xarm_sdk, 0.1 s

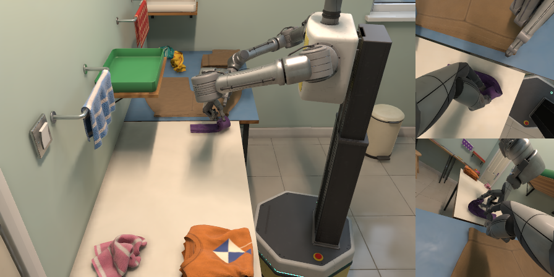R 482 -215 58, 5 30 -95, 17 94 30, 0, tips 27 85 102, 31 119 131, 5 43 70, -11 41 63. L 467 -34 60, -67 24 -70, -66 25 71, 0, tips 17 -42 133, 17 -62 134, 7 -48 68, -11 -47 60. Base. Camera 167 1436 984, 20 -80 -57, -97 -24 -1
right.set_servo_cartesian([481.9, -214.5, 58.3, 162.3, -0.1, 169.6])
right.set_gripper_position(0)
right.move_thumb(27.2, 85.2, 101.7)
right.move_index(31.3, 118.9, 131.1)
right.move_middle(5.4, 43.4, 70.3)
right.move_ring(-10.6, 40.7, 63.4)
left.set_servo_cartesian([466.9, -34.4, 59.6, 134.7, -0.2, -110.3])
left.set_gripper_position(0)
left.move_thumb(17.3, -42.3, 133.2)
left.move_index(17.4, -61.8, 134.0)
left.move_middle(7.5, -48.3, 67.9)
left.move_ring(-10.7, -46.9, 60.1)
base.move(0.0, 0.0, 0.0)

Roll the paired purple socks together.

right.set_servo_cartesian([481.8, -214.4, 58.4, 162.3, -0.1, 169.6])
right.move_thumb(27.6, 85.8, 101.9)
right.move_index(31.3, 118.2, 130.8)
right.move_middle(5.5, 43.2, 69.0)
right.move_ring(-10.5, 40.7, 63.9)
left.set_servo_cartesian([472.2, -37.0, 58.1, 128.5, 0.0, -108.3])
left.move_thumb(17.3, -51.3, 130.1)
left.move_index(18.2, -53.6, 131.2)
left.move_middle(7.4, -47.9, 68.5)
left.move_ring(-10.7, -47.0, 60.2)
base.move(0.1, 0.0, 0.0)
